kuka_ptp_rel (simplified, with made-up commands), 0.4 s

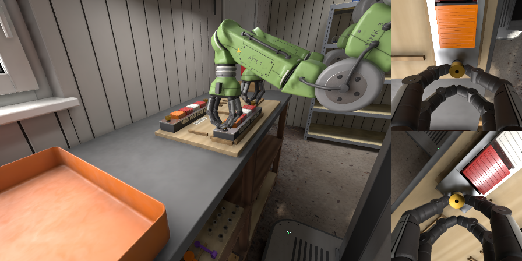R joints -7 -13 24 105 115 154 75, 398 -158 930, 0 0 -100, 69 73 0, 17, tips 18 -16 147, 18 17 147, -18 5 143, -18 -6 143. L joints -12 -10 16 110 101 161 114, 389 162 932, 1 12 -99, -100 5 0, 17, tips 18 17 146, 18 -17 146, -18 -5 142, -18 6 143. Torso joints 820. Base. Camera 155 652 1152, 52 -75 -40, -83 -55 -6

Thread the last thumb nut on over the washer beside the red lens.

R: PTP_REL {A1 0.45, A2 1.31, A3 -5.04, A4 4.64, A5 -3.20, A6 3.30, A7 27.25}
R: GRIP(2.3)
R: SET_index({index_x -1.0, index_y 0.1, index_z 0.0})
L: PTP_REL {A1 0.39, A2 -1.58, A3 0.41, A4 1.26, A5 11.49, A6 -11.56, A7 -25.94}
L: GRIP(2.4)
L: SET_thumb({thumb_x 0.1, thumb_y 2.1, thumb_z 1.9})
L: SET_index({index_x 0.0, index_y -4.0, index_z 3.0})
L: SET_middle({middle_x 0.0, middle_y -4.6, middle_z 2.9})
L: SET_ring({ring_x 0.0, ring_y 3.1, ring_z 2.0})
